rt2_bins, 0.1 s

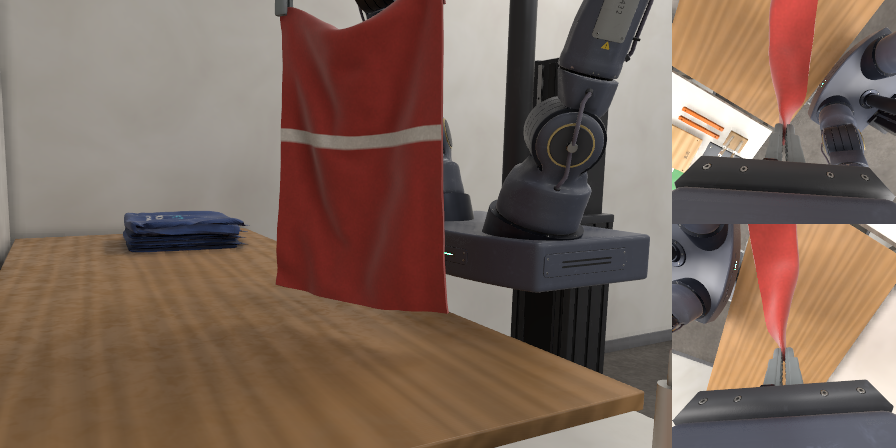R 447 -42 1324, 0 0 -100, 87 49 0, 4. L 314 195 1324, 0 0 -100, -87 -49 0, 4. Base. Camera 795 895 1086, -43 -90 -12, -90 43 1

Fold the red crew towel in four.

0 126 127 128 128 128 126 255 128 127 128 128 128 124 255 128 128 128
